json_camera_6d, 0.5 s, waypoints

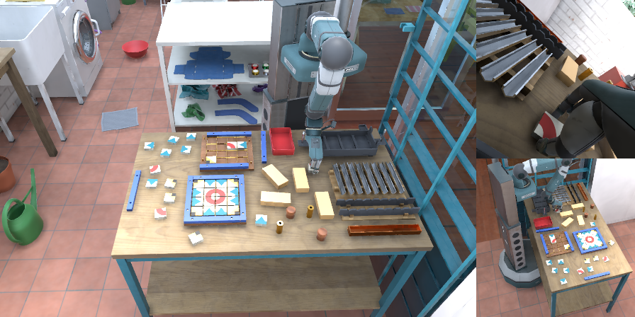R 311 36 1466, 0 72 69, -5 69 -72, 23, tips 15 19 125, 15 70 126, 7 44 65. Base. Camera 1067, 0 -72 -70
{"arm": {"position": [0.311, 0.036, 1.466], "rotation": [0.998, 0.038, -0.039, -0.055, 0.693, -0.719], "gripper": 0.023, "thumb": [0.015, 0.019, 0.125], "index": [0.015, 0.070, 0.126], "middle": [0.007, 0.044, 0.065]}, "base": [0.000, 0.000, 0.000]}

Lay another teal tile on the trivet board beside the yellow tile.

{"arm": {"position": [0.309, 0.039, 1.469], "rotation": [0.998, 0.039, -0.044, -0.059, 0.693, -0.718], "gripper": 0.022, "thumb": [0.015, 0.019, 0.124], "index": [0.015, 0.071, 0.126], "middle": [0.007, 0.044, 0.065]}, "base": [0.000, 0.000, 0.000]}
